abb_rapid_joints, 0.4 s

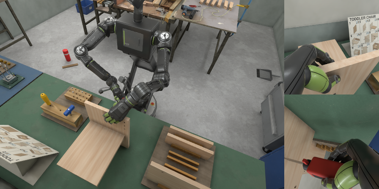R joints 75 16 -114 94 -39 -33 -43, 525 136 933, 67 62 41, 7 49 -87, 36, tips 14 17 125, 21 68 125, 4 69 124, -13 70 122, -28 69 109. L joints 69 19 -20 60 56 -75 23, 693 156 1088, 4 -61 -79, -100 2 -7, 11, tips 19 -34 124, 23 -60 125, 6 -60 125, -13 -59 121, -27 -58 110. Torso joints 413. Base. Camera 1030 462 1778, -60 -23 -77, -41 91 6
T_ROB_R: MoveAbsJ [74.6,15.6,-113.5,93.7,-38.5,-32.8,-42.6], vmax, fine, tool0;
T_ROB_R: g_MoveTo 36.2;
T_ROB_R: Set_thumb [14.2,17.2,124.8];
T_ROB_R: Set_index [20.8,67.7,125.0];
T_ROB_R: Set_middle [3.7,68.9,124.2];
T_ROB_R: Set_ring [-13.4,70.1,121.5];
T_ROB_R: Set_little [-28.2,69.1,109.0];
T_ROB_L: MoveAbsJ [68.7,19.1,-20.4,60.0,56.1,-74.7,23.5], vmax, fine, tool0;
T_ROB_L: g_MoveTo 10.6;
T_ROB_L: Set_thumb [18.8,-34.0,123.7];
T_ROB_L: Set_index [22.6,-59.6,125.3];
T_ROB_L: Set_middle [5.8,-59.6,124.8];
T_ROB_L: Set_ring [-12.6,-59.0,121.4];
T_ROB_L: Set_little [-26.7,-57.9,109.6];
Set_torso [413.2];
Set_base [0.0,0.0,0.0];

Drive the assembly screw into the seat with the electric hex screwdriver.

T_ROB_R: MoveAbsJ [73.4,15.8,-111.8,92.4,-40.8,-31.6,-40.3], vmax, fine, tool0;
T_ROB_R: g_MoveTo 20.8;
T_ROB_R: Set_thumb [29.7,59.5,108.7];
T_ROB_R: Set_index [19.7,51.3,121.2];
T_ROB_R: Set_middle [4.2,57.2,120.3];
T_ROB_R: Set_ring [-13.5,66.2,120.7];
T_ROB_R: Set_little [-29.0,66.5,108.9];
T_ROB_L: MoveAbsJ [66.8,19.0,-20.8,60.1,55.1,-74.2,24.9], vmax, fine, tool0;
T_ROB_L: g_MoveTo 0.3;
T_ROB_L: Set_thumb [22.6,-82.6,92.2];
T_ROB_L: Set_index [18.8,-31.0,110.3];
T_ROB_L: Set_middle [5.2,-44.7,117.6];
T_ROB_L: Set_ring [-11.9,-51.7,118.5];
T_ROB_L: Set_little [-26.5,-54.0,108.3];
Set_base [0.0,-0.2,0.0];
